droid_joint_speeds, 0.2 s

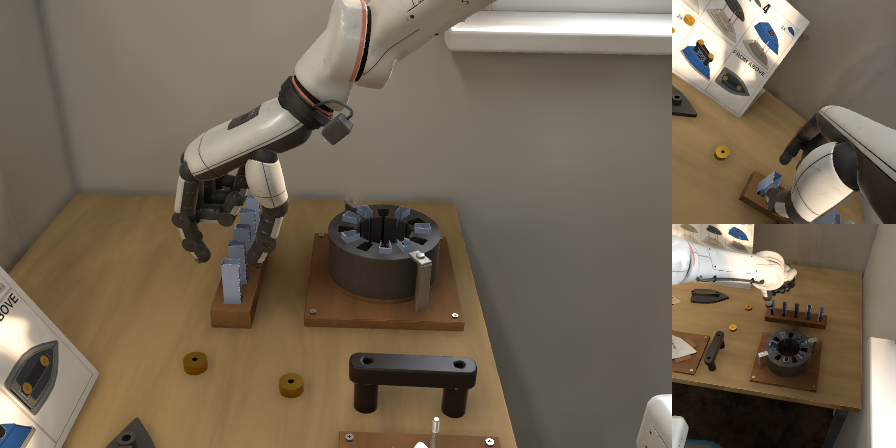R joints 39 19 105 41 32 -80, 619 -332 99, 7 -1 -100, 99 -12 7, 23, tips 21 35 176, 22 99 178, 9 61 105, -14 57 94, -30 56 85. Torso joints 418. Base. Camera 551 370 518, -8 -87 -48, -100 8 1

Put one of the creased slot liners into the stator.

[0.00, 0.06, 0.04, 0.18, -0.08, -0.16, 0.86, -0.001, 0.006, 0.000, 0.001, -0.015, 0.001, 0.000, 0.000, 0.000, 0.000, 0.000, 0.000, 0.000, 0.000, 0.000, 0.000, 0.000, 0.000, 0.00]
